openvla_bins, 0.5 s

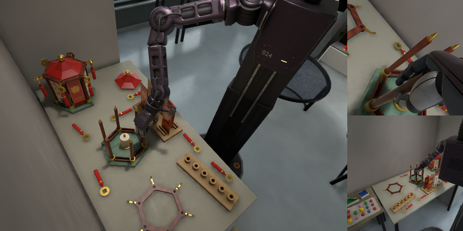R -127 76 887, -12 61 78, -66 54 -52, 9, tips 13 30 104, 21 51 105, 4 51 105, -8 36 47, -18 35 43. Base. Camera 910, 12 -61 -78

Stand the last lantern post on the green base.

128 133 135 128 128 128 21 128 128 128 128 128 128 128 128 128 128 128 128 128 128 128 128 128 128
